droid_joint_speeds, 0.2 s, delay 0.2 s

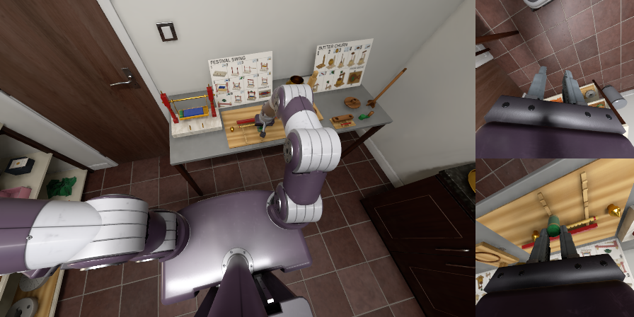R joints 10 30 54 63 5 12 -4, 551 -268 124, 35 -4 -93, 19 98 3, 23. L joints 87 -4 31 118 0 34 -31, 76 466 280, 0 1 -100, -82 57 1, 33. Torso joints 840. Base. Camera 3 -13 856, 45 -10 -89, -21 -98 0

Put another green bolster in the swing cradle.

[-0.46, -0.03, 0.17, 0.10, 0.60, -0.88, -0.32, 1.00, 0.01, 0.00, 0.00, -0.01, 0.00, 0.01, -0.01, 0.65, -0.002, 0.000, 0.000, 0.00]
